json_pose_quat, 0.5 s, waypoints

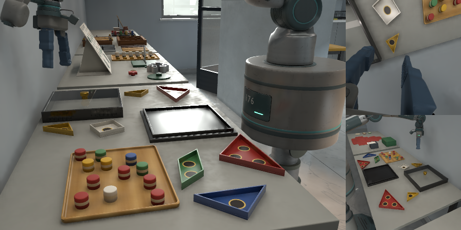R 798 -156 221, 13 14 -98, 67 72 19, 66. Base. Camera 849 850 394, -38 -86 -33, -91 41 0
{"arm": {"position": [0.798, -0.156, 0.221], "rotation": [0.034, 0.365, 0.926, 0.090], "gripper": 0.066}, "base": [0.000, 0.000, 0.000]}

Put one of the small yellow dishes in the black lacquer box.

{"arm": {"position": [0.801, -0.156, 0.201], "rotation": [0.041, 0.367, 0.925, 0.092]}}
